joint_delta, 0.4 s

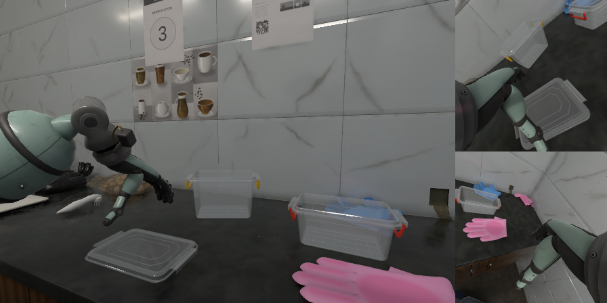R joints 120 9 -94 110 -99 87 -78, 447 77 1151, 0 0 -100, 100 0 0, 96, tips 15 -12 123, 21 106 124, 4 106 125, -13 107 122. L joints -30 40 49 135 38 -98 39, 298 533 943, -5 -5 -100, -71 -70 7, 96, tips 16 36 106, 21 -129 107, 4 -131 108, -13 -131 104. Torso joints 425. Camera 298 60 1117, 38 92 -9, 93 -38 -1

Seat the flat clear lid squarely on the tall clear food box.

L479481468485464548506500t500500501i500500500m500500500r500500500
